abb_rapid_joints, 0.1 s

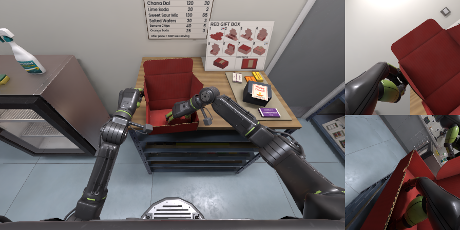R joints 46 23 -52 81 74 -66 -61, 511 -37 867, 21 4 -98, -9 100 2, 89, tips 14 -5 125, 23 99 125, 6 98 126, -10 41 63, -21 39 57. L joints 3 9 -14 120 -9 -35 17, 540 138 1006, 76 -11 -65, -64 8 -76, 0, tips 18 -53 118, 24 -58 124, 5 -40 119, -10 -41 57, -21 -41 52. Torso joints 475. Base. Head 0 52. Camera 97 0 1437, 62 0 -78, -1 -100 0
T_ROB_R: MoveAbsJ [46.3,23.1,-52.1,80.9,73.7,-66.4,-61.4], vmax, fine, tool0;
T_ROB_R: g_MoveTo 88.6;
T_ROB_R: Set_thumb [14.3,-5.2,124.8];
T_ROB_R: Set_index [23.0,98.9,125.5];
T_ROB_R: Set_middle [6.5,97.9,125.6];
T_ROB_R: Set_ring [-9.5,40.5,63.4];
T_ROB_R: Set_little [-21.1,39.4,57.3];
T_ROB_L: MoveAbsJ [3.4,9.1,-13.7,119.9,-8.5,-35.3,17.1], vmax, fine, tool0;
T_ROB_L: g_MoveTo 0.0;
T_ROB_L: Set_thumb [17.5,-53.1,117.9];
T_ROB_L: Set_index [23.7,-58.3,123.8];
T_ROB_L: Set_middle [5.2,-39.9,119.2];
T_ROB_L: Set_ring [-9.8,-41.3,57.3];
T_ROB_L: Set_little [-21.5,-40.6,51.8];
Set_torso [474.8];
Set_base [0.0,0.0,0.0];
Set_head [-0.3,51.6];

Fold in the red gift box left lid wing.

T_ROB_R: MoveAbsJ [45.5,22.6,-52.3,78.2,74.8,-66.0,-64.1], vmax, fine, tool0;
T_ROB_R: g_MoveTo 86.8;
T_ROB_R: Set_thumb [14.6,-2.7,125.4];
T_ROB_R: Set_index [23.4,98.6,125.6];
T_ROB_R: Set_middle [6.5,98.1,125.6];
T_ROB_R: Set_little [-20.9,39.4,57.4];
T_ROB_L: MoveAbsJ [4.1,11.0,-14.4,119.6,-9.0,-35.7,19.1], vmax, fine, tool0;
T_ROB_L: Set_thumb [19.0,-68.4,109.5];
T_ROB_L: Set_index [21.4,-45.4,118.6];
T_ROB_L: Set_middle [4.2,-35.7,116.7];
T_ROB_L: Set_ring [-9.9,-41.8,56.4];
T_ROB_L: Set_little [-21.2,-40.7,51.6];
Set_base [0.0,0.1,0.0];
